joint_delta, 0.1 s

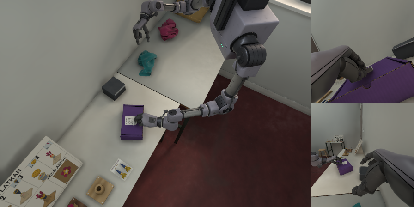R joints 0 45 123 87 -60 4, 448 -227 290, -9 65 -76, 87 42 26, 51, tips 15 1 124, 25 91 125, 5 43 74, -11 40 66, -27 37 60. L joints -2 10 91 83 -20 -67, 564 216 87, 66 -31 -69, -68 14 -72, 0, tips 15 -40 123, 21 -51 124, 5 -51 125, -12 -43 56, -28 -40 51. Torso joints 556. Base. Camera 645 742 1243, -16 -46 -87, -97 21 7

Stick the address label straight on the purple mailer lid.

R500500500500500500499t500500500i500500500m500500500r500500500l500500499 L515492506368451640500r500500500l500501501 B500500500
